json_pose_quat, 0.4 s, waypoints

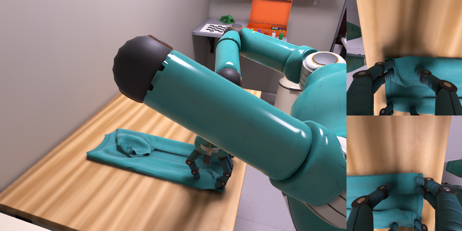R 334 -110 27, 1 0 -100, -100 -4 -1, 44, tips 0 -31 146, 12 30 147, -12 30 146. L 331 16 27, 1 0 -100, 100 4 1, 44, tips 0 31 146, 12 -30 147, -12 -29 147. Base. Camera 213 616 572, 30 -81 -50, -93 -36 2
{"right": {"position": [0.334, -0.110, 0.027], "rotation": [0.004, -0.720, 0.694, -0.004], "gripper": 0.044, "thumb": [0.000, -0.031, 0.146], "index": [0.012, 0.030, 0.147], "middle": [-0.012, 0.030, 0.146]}, "left": {"position": [0.331, 0.016, 0.027], "rotation": [0.003, 0.695, 0.719, 0.000], "gripper": 0.044, "thumb": [0.000, 0.031, 0.146], "index": [0.012, -0.030, 0.147], "middle": [-0.012, -0.029, 0.147]}, "base": [0.000, 0.000, 0.000]}

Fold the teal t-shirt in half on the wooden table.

{"right": {"position": [0.334, -0.110, 0.015], "gripper": 0.043, "thumb": [0.000, -0.031, 0.145], "index": [0.012, 0.029, 0.146], "middle": [-0.012, 0.030, 0.147]}, "left": {"position": [0.331, 0.015, 0.017], "middle": [-0.012, -0.030, 0.147]}}
